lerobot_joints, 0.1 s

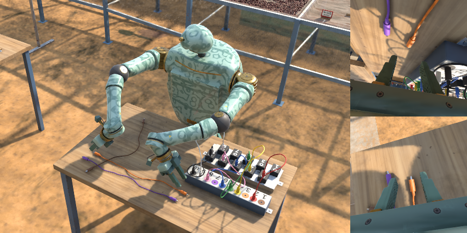R joints 113 12 -130 59 -122 109 99, 629 -269 62, -2 -60 -80, -100 3 1, 44. L joints 100 7 -98 54 124 -142 13, 620 191 74, -3 61 -80, -100 -7 -1, 44. Torso joints 240. Base. Camera 1702 738 1341, -70 -38 -61, -50 86 4
{"right_j1.pos": 113.3, "right_j2.pos": 11.7, "right_j3.pos": -130.3, "right_j4.pos": 59.3, "right_j5.pos": -121.6, "right_j6.pos": 109.3, "right_j7.pos": 99.4, "right_grip.pos": 40, "left_j1.pos": 99.8, "left_j2.pos": 7.3, "left_j3.pos": -98.4, "left_j4.pos": 53.9, "left_j5.pos": 123.7, "left_j6.pos": -141.8, "left_j7.pos": 13.5, "left_grip.pos": 40, "t1.pos": 240.1, "forward.pos": 0.0, "left.pos": 0.0, "turn_left.pos": 0.0}

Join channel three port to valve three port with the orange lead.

{"right_j1.pos": 112.4, "right_j2.pos": 10.3, "right_j3.pos": -130.8, "right_j4.pos": 58.5, "right_j5.pos": -124.7, "right_j6.pos": 111.7, "right_j7.pos": 99.1, "right_grip.pos": 40, "left_j1.pos": 97.6, "left_j2.pos": 5.5, "left_j3.pos": -98.4, "left_j4.pos": 49.6, "left_j5.pos": 119.1, "left_j6.pos": -141.3, "left_j7.pos": 9.4, "left_grip.pos": 40, "t1.pos": 239.6, "forward.pos": 0.0, "left.pos": -0.1, "turn_left.pos": 0.0}
